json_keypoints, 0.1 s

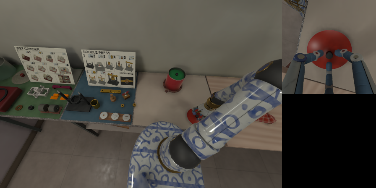R 336 -235 33, -1 0 -100, 100 -8 -1, 36, tips 0 -25 146, 23 13 147, -22 13 146. Base. Head 5 58. Camera 9 157 795, 53 5 -85, 9 -100 0
{"arm": {"points": [336.8, -235.1, 152.9, 307.9, -232.3, 33.2, 363.3, -237.0, 32.6], "thumb": [0.0, -25.2, 146.4], "index": [22.8, 12.9, 146.6], "middle": [-22.3, 13.3, 146.4]}, "base": [0.0, 0.0, 0.000], "head": [0.089, 1.011]}

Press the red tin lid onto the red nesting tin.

{"arm": {"points": [337.7, -234.9, 144.6, 312.7, -232.6, 24.8, 360.6, -236.6, 24.4], "thumb": [0.0, -21.2, 146.4], "index": [18.8, 10.9, 146.6], "middle": [-19.2, 10.9, 146.4]}}
